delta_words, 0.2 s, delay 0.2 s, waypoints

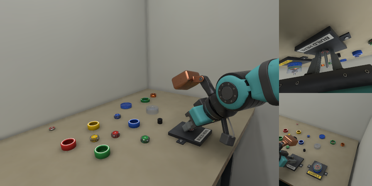R 157 271 503, -29 72 63, -91 0 -42, 27. Base. Camera 300, -1 28 96, 100 4 0

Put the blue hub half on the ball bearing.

R up 10 open 5 B499500500
